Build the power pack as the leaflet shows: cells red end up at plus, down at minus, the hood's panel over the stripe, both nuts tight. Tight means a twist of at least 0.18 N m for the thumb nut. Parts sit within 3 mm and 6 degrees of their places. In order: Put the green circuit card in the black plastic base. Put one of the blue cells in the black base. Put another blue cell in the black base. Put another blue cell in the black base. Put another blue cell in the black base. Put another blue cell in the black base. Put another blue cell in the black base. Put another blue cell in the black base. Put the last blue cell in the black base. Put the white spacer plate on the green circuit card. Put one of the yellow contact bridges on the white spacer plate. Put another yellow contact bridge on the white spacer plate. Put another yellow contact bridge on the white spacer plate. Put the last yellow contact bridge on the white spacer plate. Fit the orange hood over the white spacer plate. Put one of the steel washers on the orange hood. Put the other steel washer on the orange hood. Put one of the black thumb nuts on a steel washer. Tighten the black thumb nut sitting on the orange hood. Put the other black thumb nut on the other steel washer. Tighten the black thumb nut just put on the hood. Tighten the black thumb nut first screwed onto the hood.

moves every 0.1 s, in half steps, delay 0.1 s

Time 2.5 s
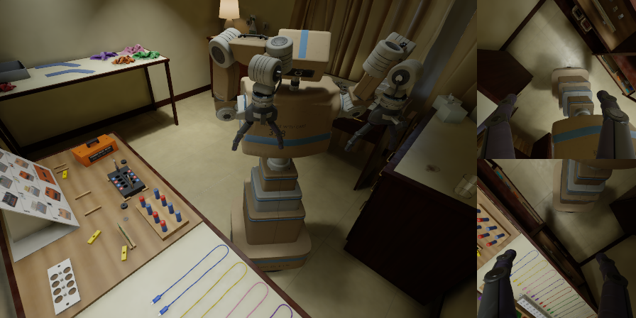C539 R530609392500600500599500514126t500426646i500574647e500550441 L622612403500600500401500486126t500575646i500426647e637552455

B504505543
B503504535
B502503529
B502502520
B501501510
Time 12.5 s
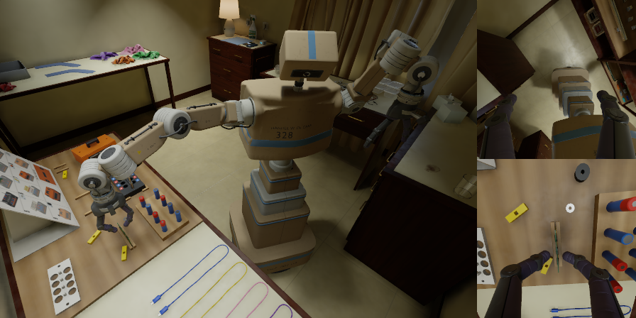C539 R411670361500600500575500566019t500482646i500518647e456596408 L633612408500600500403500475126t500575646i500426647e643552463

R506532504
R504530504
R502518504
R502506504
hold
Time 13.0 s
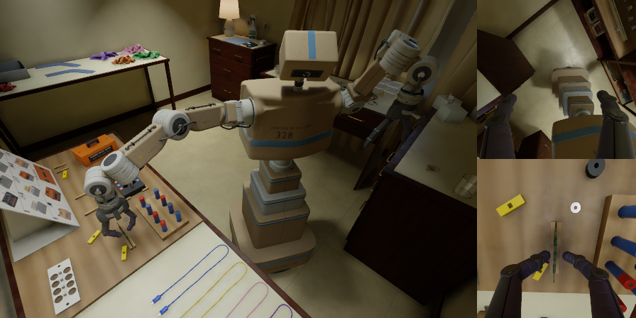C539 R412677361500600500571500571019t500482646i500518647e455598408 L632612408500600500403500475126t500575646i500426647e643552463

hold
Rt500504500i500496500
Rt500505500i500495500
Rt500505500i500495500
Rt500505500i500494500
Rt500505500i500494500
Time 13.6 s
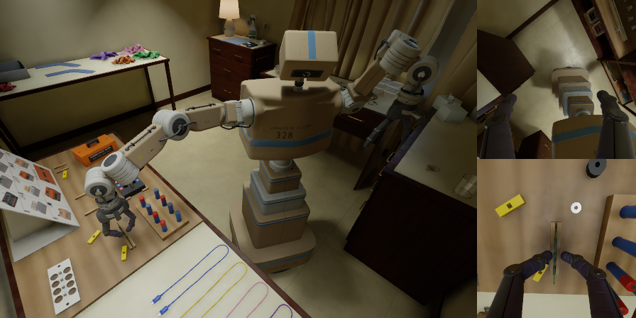C539 R412677361500600500571500571009t500487646i500513647e455598408 L632612408500600500403500475126t500575646i500426647e643552463

Rt500505500i500494500
Rt500505500i500494500
Rt500502499i500497499
Rt500506497i500490495
Rt500511494i500483491
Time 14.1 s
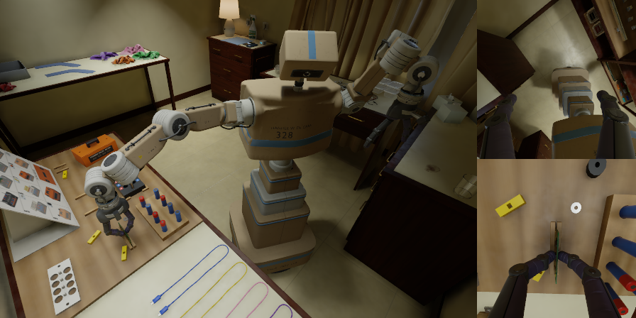C539 R412677361500600500571500571001t500491646i500508647e455598408 L632612408500600500403500475126t500575646i500426647e643552463

Rt500513493i500481489
Rt500513493i500481490
Rt500513494
R502490504
R502480504
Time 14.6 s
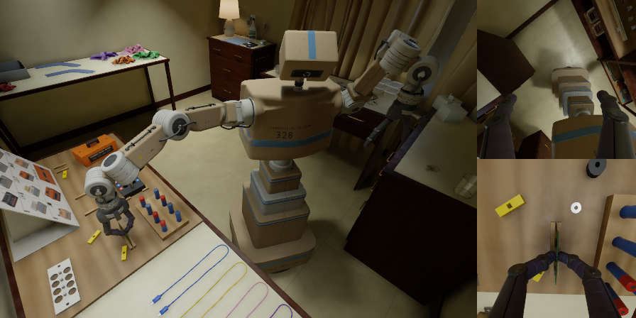C539 R412677361500600500571500571000t500492645i500507646e455598408 L632612408500600500403500475126t500575646i500426647e643552463

R504460504
R504440504
R504436502
R504444502
R504464504
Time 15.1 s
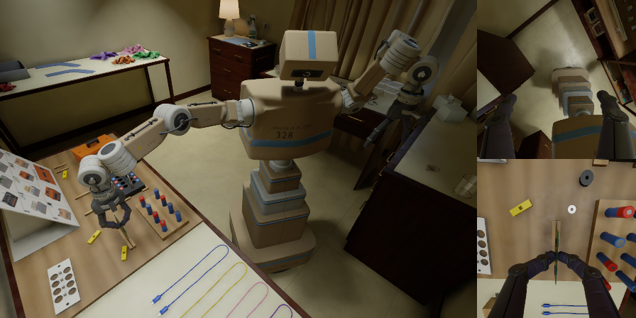C539 R412663361500600500571500571000t500492646i500507646e457593409 L633612408500600500403500475126t500575646i500426647e643552463

hold
hold
hold
R492486533
R481474567
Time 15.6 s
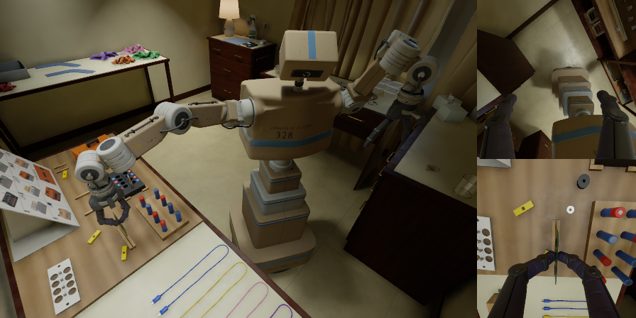C539 R411662363500600500571500570000t500492646i500507646e456591410 L632612408500600500403500475126t500575646i500426647e643552463

R474466588
R471464600
R468464604
R468464604
R466466604
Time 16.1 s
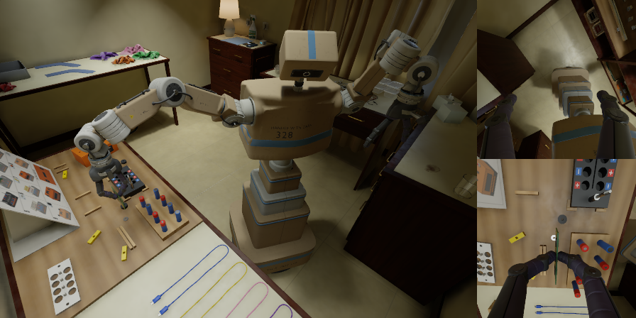C539 R401653390500600499571501571000t500492646i500507646e450577428 L632612408500600500403500475126t500575646i500426647e643552463

R466470606
R466478610
R466486610
R464498608
R467514602
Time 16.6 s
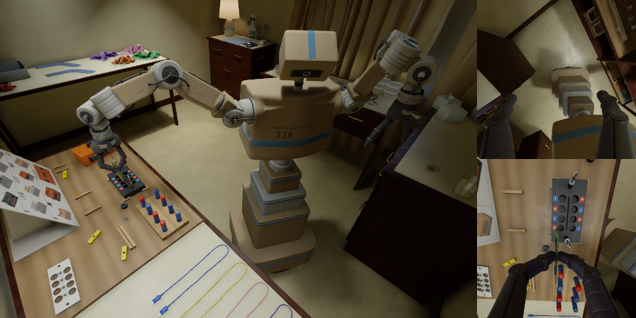C539 R392650416500600499571500571000t500492646i500507646e446572445 L632612408500600500403500475126t500575646i500426647e643552463

R476544576
R487568547
R494566524
R499550510
R502524504
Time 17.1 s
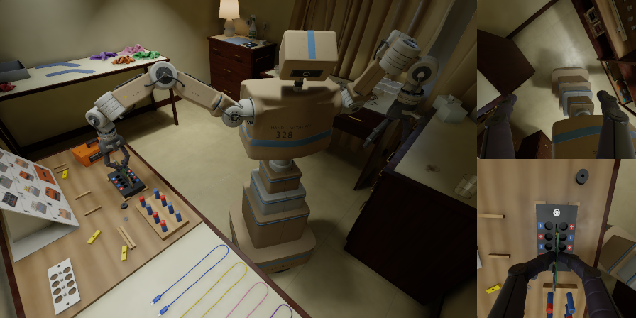C539 R388665427500600500571500571000t500492646i500507646e441577452 L632612408500600500403500475126t500575646i500426647e642552463

R502506504
hold
hold
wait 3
R500498500
hold
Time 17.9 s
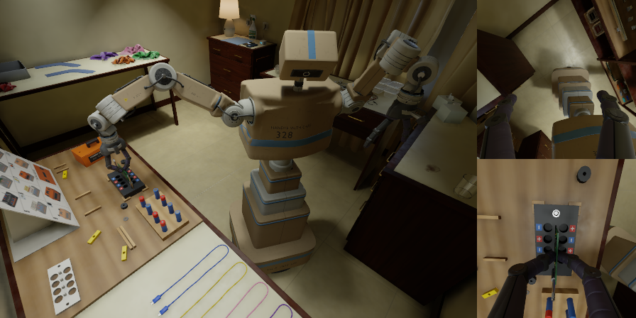C539 R388666427500600500571500571000t500492646i500507646e440578453 L632612408500600500403500475126t500575646i500426647e643552463

hold
R502496502
hold
R502498502
R502512502498500494500
R500524500499498490500
R500522500499498492500
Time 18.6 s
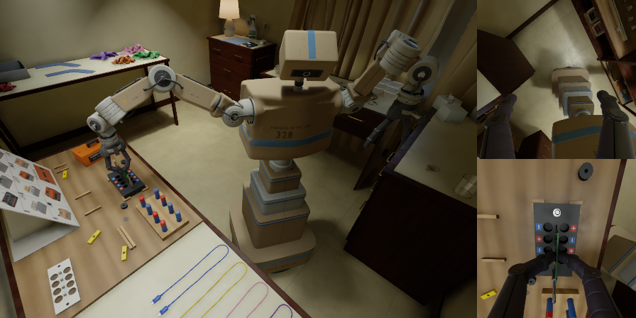C539 R388670427505600500570497571000t500492646i500507646e439581451 L632612408500600500403500475126t500575646i500426647e643552463

R502512500
R502502502
R500498502500500500500
R498500500
hold
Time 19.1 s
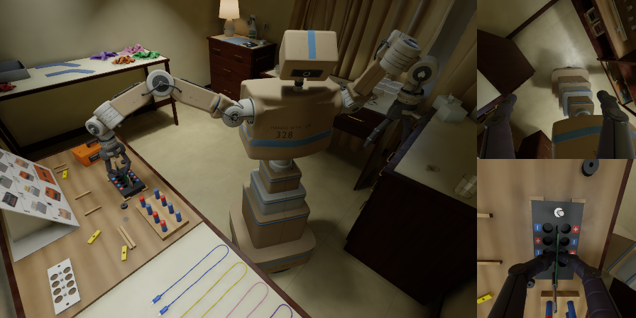C539 R387671426505600500570496571000t500492646i500507646e438583450 L633612408500600500403500475126t500575646i500426647e643552463

R500500502
R502502504
R502504506502500502500
hold
R502508502504500504500
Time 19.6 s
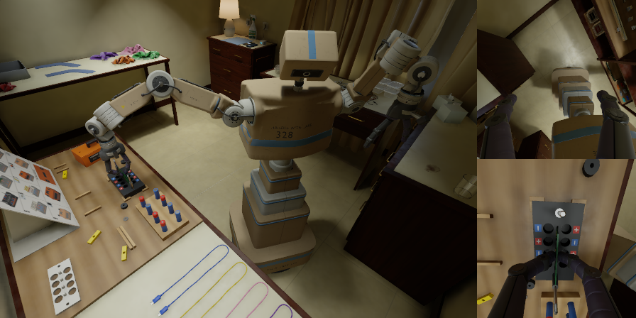C539 R387671427504600500570497571000t500492645i500507646e438583450 L633612408500600500403500475126t500575646i500426647e642552463

R502510500506500504500
hold
hold
hold
R504508502
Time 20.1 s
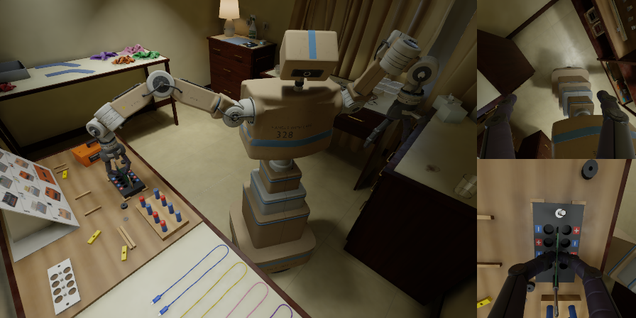C539 R387671427502600503570496571000t500492645i500507646e438583449 L633612408500600500403500475126t500575646i500426647e642552463

hold
hold
R502492502
R502478502
R502478502
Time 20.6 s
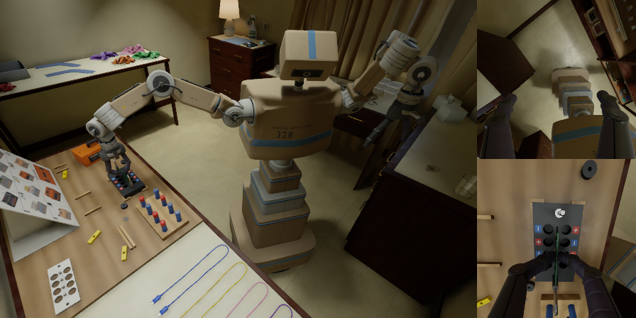C539 R387670426503600503570496571000t500492646i500507646e439582448 L632612408500600500403500475126t500575646i500426647e642552463

R504482504
hold
hold
R502498502
hold
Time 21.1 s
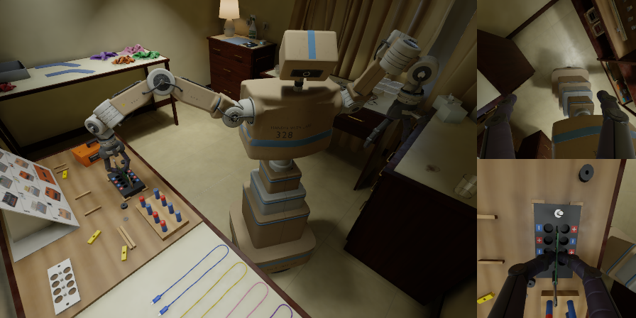C539 R387668427503600503570496571000t500492646i500507646e439581449 L632612408500600500403500475126t500575646i500426647e643552463

hold
R504502504496500498500
R506510504492500495500
R504512504494500496500
R502508504
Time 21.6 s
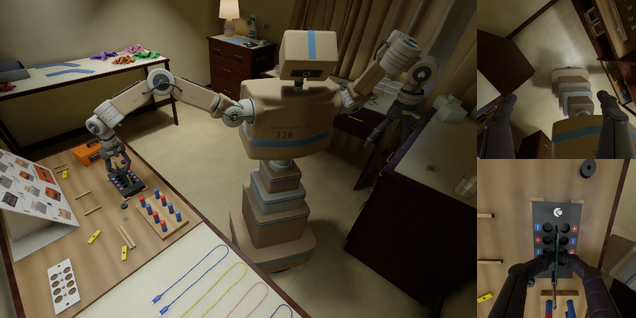C539 R388670427505600500570497571000t500492646i500507646e438582451 L632612409500600500403500475126t500575646i500426647e643552463

R500502500
hold
R500498500
hold
R500500502
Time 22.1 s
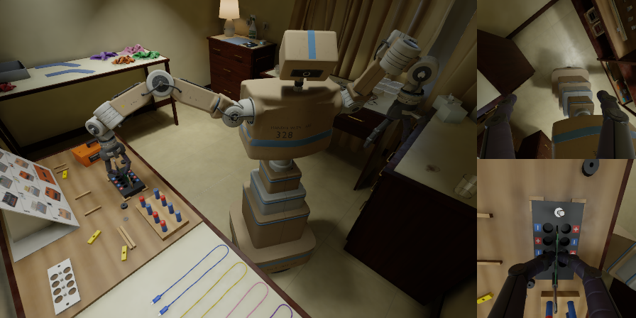C539 R387671427505600500570496571000t500492646i500507646e438583450 L632612408500600500403500475126t500575646i500426647e643552463

R500502506
R502502506502500502500
R502504504i500482492
R502506502504500504500
R504510502504500504500
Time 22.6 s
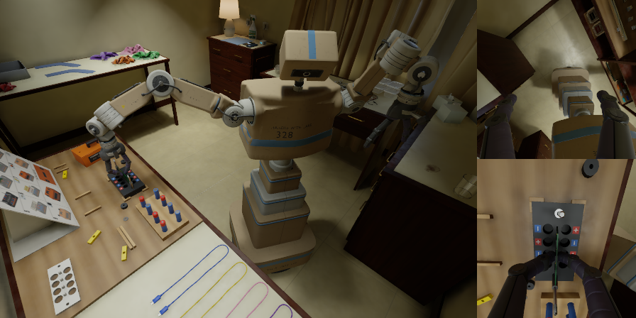C539 R387671427503600501570497571000t500492645i500507646e438583450 L633612408500600500403500475126t500575646i500426647e642552463

R504510502504500502500
hold
hold
R502492502
R504476502
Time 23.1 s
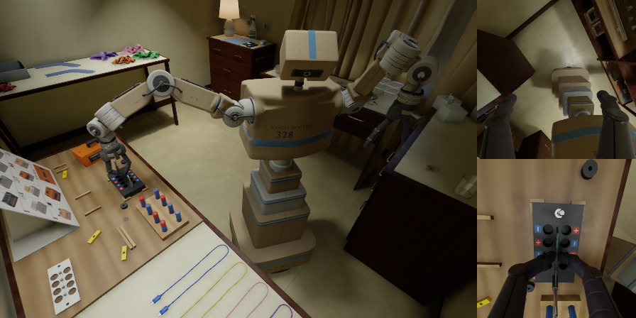C539 R387671427502600503570496571000t500492645i500508646e438582449 L632612408500600500403500475126t500575646i500426647e642552463

R502476502
hold
hold
hold
hold
R502502502496500496500
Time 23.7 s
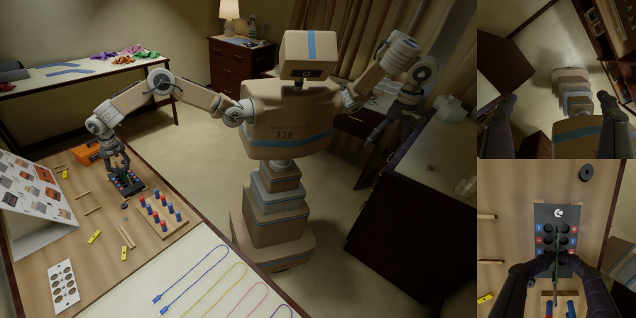C539 R387668427502600503570496571000t500492645i500508647e439581449 L632612408500600500403500475126t500575646i500426647e643552463

R504508502494500494500
R502508504496500496500
R502508502
hold
R500498500
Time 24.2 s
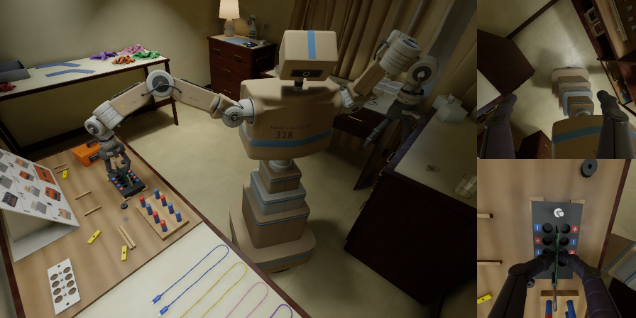C539 R388671427506600501570496571000t500492645i500508647e438583449 L632612408500600500403500475126t500575646i500426647e643552463

hold
R500498500
R500500502
R502500506
R502500506
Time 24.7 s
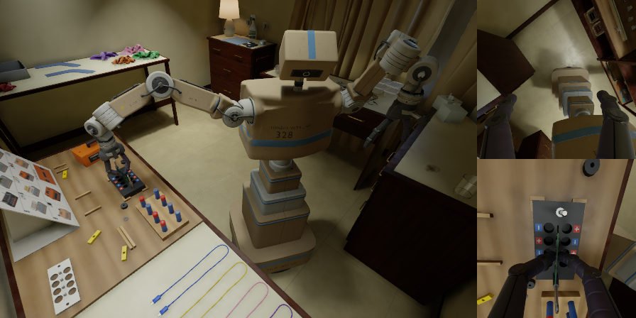C539 R387671427506600501570496571000t500492645i500508647e438583449 L632612408500600500403500475126t500575646i500426647e643552463

R502500504502500502500
R502502502504500504500
R504504500506500504500
hold
hold
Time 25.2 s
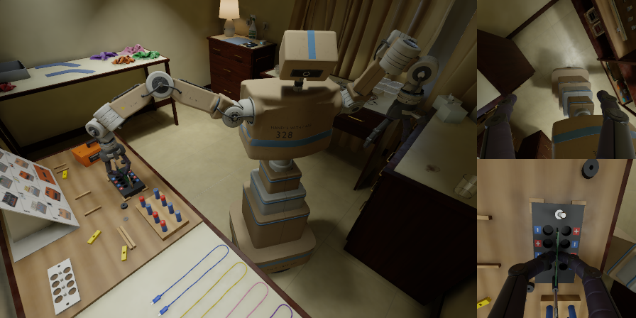C539 R387672427503600504570495571000t500492645i500508647e438583448 L632612408500600500403500475126t500575646i500426647e643552463

hold
R504508500
R506516500
R506518500
R506514498498500500500
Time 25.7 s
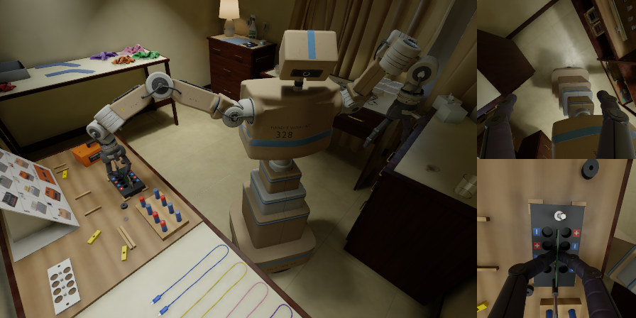C539 R387674427503600504570495571000t500492645i500508646e437584448 L632612409500600500403500475126t500575646i500426647e642552463

hold
hold
hold
R504502500500500500500
R504494502502500502500
R504490500507500509500
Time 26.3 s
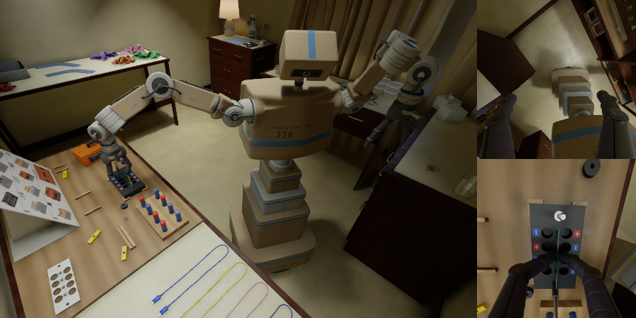C539 R387674427501600504571496571000t500493645i500508647e438584449 L632612408500600500403500475126t500575646i500426647e642552463

R506488498511500513500i500480490e507490488
R506486498511500513500
R506490500509500511500
R504496502508500507500
R502498502506500504500
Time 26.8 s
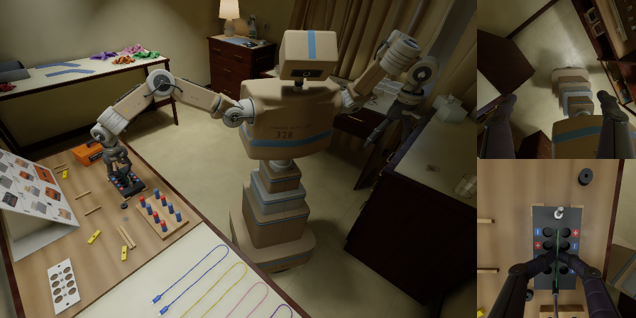C539 R387672427492599513571497570000t500492645i500508647e440581446 L633612408500600500403500475126t500575646i500426647e643552463

R502500502504500504500
R504500500504500504500
R506502500504500504500
R504502500506500504500
R504500500
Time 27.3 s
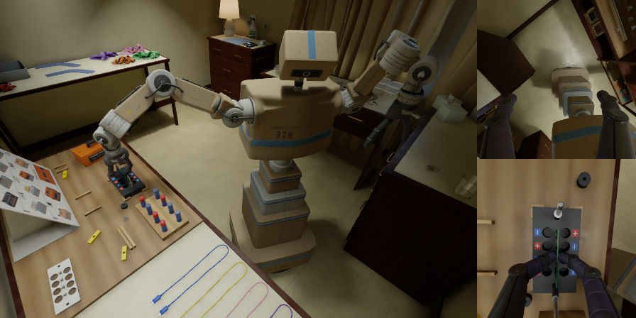C539 R388673427488598517571497570000t500492645i500508647e440581444 L632612408500600500403500475126t500575646i500426647e643552463

R502498500502500502500
hold
hold
R502504504
R502512502
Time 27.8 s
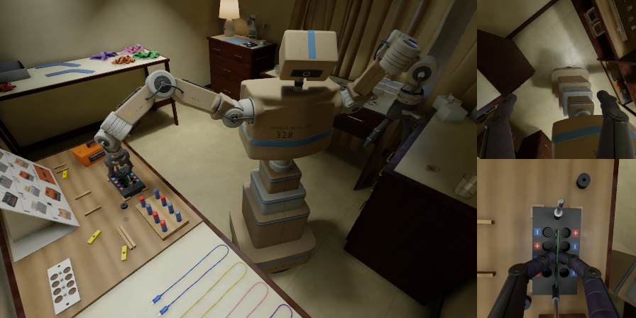C539 R388674426487597518571496570000t500492645i500508647e440581444 L632612408500600500403500475126t500575646i500426647e643552463

R502514502
R502508502
hold
hold
R502502502
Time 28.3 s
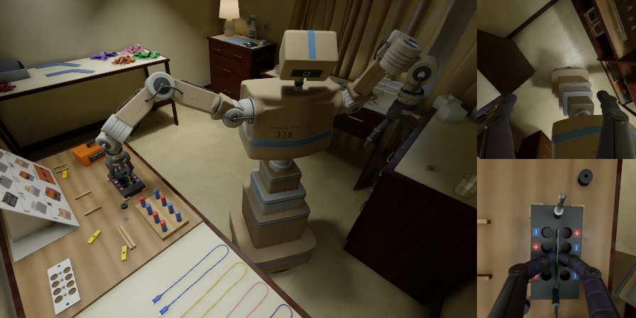C539 R388676426487597518571496570000t500492645i500508647e440582444 L633612408500600500403500475126t500575646i500426647e643552463

hold
Rt500509496i500485493
R502500502t500503499i500495498
R502494502t500499500i500501500
R504480502t500497500i500503500
R504460500t500495500i500505500
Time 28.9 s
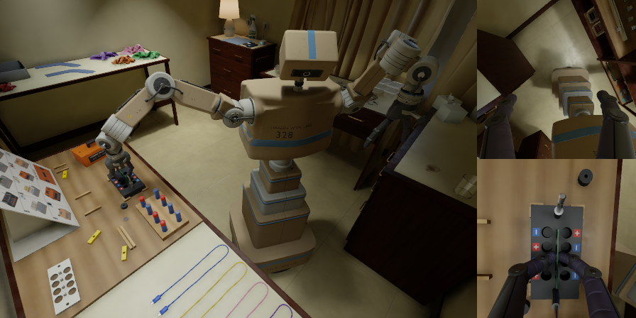C539 R388675426487597518571496570003t500491646i500510647e440582444 L632612408500600500403500475126t500575646i500426647e642552463

R510430495496500498500t500487500i500513500
R517412487492500495500t500489500i500511500
R532416468490500493500t500493500i500507500
R548438449490500493500
R561464434490500493500
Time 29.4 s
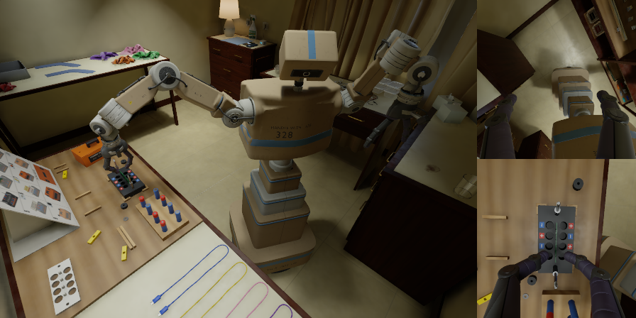C539 R393658421490599513571498570025t500479646i500520647e447571444 L633612409500600500403500475126t500575646i500426647e643552463

R567486427491500491500
R569500427491500491500
R571510427489500491500
R567518431488500493500
R559524438490500493500
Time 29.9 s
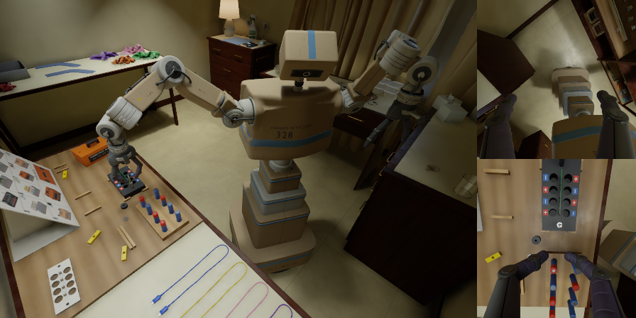C539 R411657401497600505571499570025t500479646i500520647e449571441 L632612408500600500403500475126t500575646i500426647e643552463

R541528457492500495500
R524528478494500496500
R513516491
R506504498
hold
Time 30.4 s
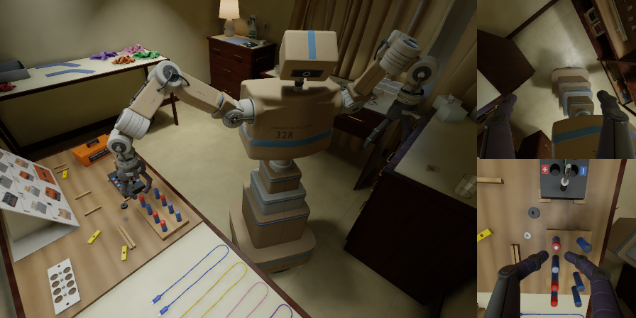C539 R419664392500600500571500570025t500479646i500520647e447574440 L632612408500600500403500475126t500575646i500426647e643552463

hold
hold
R495504508
R493514512
R495524510
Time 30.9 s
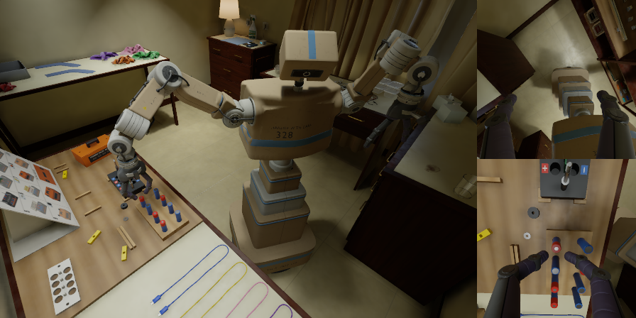C539 R418666393500600500571500570025t500479646i500520647e446575440 L632612408500600500403500475126t500575646i500426647e643552463

R500528504
R502524502
R502512502
R502502502
hold
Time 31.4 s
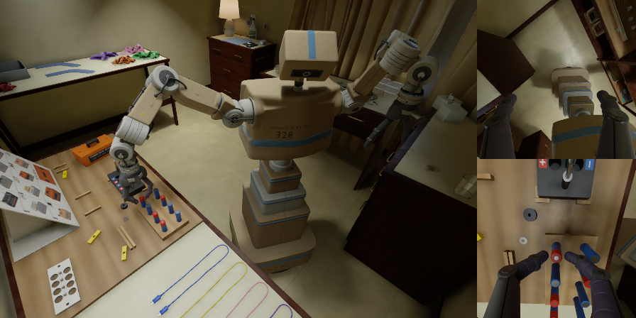C539 R418671393500600500571500570025t500479646i500520647e444578440 L632612408500600500403500475126t500575646i500426647e643552463

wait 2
Rt500504500i500494500
hold
Rt500504500
Rt500504500i500494499
Rt500499500i500498499
Rt500507497i500488495
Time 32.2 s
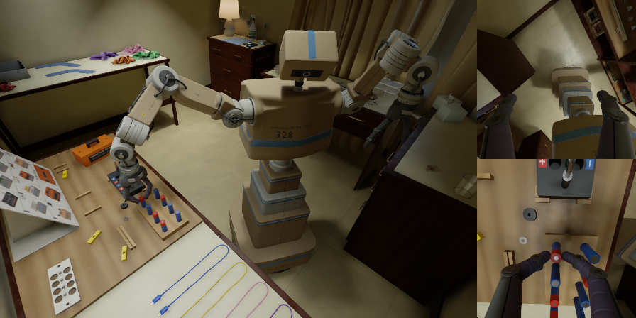C539 R418671393500600500571500570016t500483646i500515647e444578440 L632612408500600500403500475126t500575646i500426647e643552463

Rt500514494i500478490
Rt500520491i500472486
R502490504i500474487
R502476504i500474487
R502454502
